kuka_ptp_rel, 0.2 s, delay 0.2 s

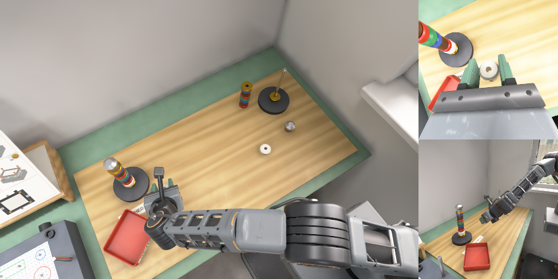R joints -54 50 80 -61 50 -72, 511 401 939, 69 -19 -70, -23 -97 5, 38. Torso joints 524. Base. Camera 264 374 1717, 37 -20 -91, -50 -86 -1

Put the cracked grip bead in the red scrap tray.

PTP_REL {A1 -2.75, A2 6.03, A3 -10.33, A4 4.73, A5 1.38, A6 -5.63}
GRIP(28.3)
